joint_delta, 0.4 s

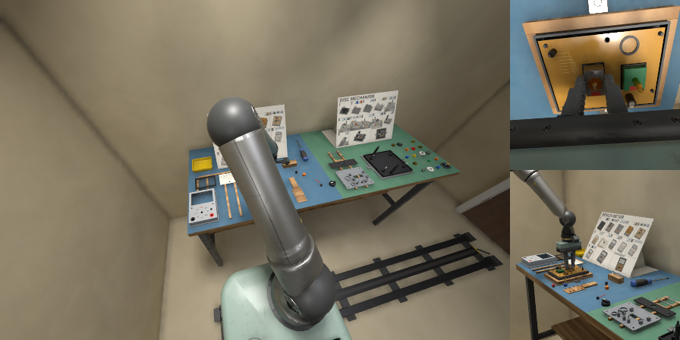R joints -28 40 -41 117 43 39 49, 487 -41 56, 0 1 -100, -100 1 0, 23. Torso joints 518. Base. Head -14 48. Camera 9 131 727, 64 -16 -75, -24 -97 0

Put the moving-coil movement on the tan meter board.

R506506508499505494491477 B500500500
